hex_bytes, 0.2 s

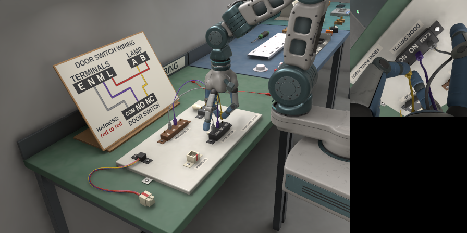R 112 528 988, 0 100 -1, -82 0 58, 2, tips 0 -10 156, 98 0 156, 0 11 156, -98 0 156. Base. Camera 601, -4 47 88, 100 8 0

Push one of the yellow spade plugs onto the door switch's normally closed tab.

80C7EF8147D48B17FEFFF800800800800800800800800800800800800800800800
